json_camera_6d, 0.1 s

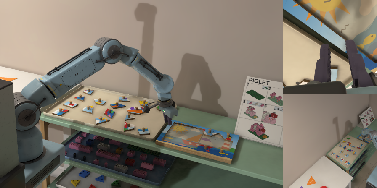R 121 124 1750, 12 87 47, 47 37 -80, 22. Base. Camera 859, 7 -92 -39
{"arm": {"position": [0.121, 0.124, 1.750], "rotation": [0.877, -0.314, 0.363, 0.466, 0.374, -0.802], "gripper": 0.022}, "base": [0.000, 0.000, 0.000]}

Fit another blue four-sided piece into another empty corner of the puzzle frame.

{"arm": {"position": [0.084, 0.108, 1.782], "rotation": [0.900, -0.266, 0.345, 0.427, 0.380, -0.821], "gripper": 0.022}, "base": [0.000, 0.000, 0.000]}
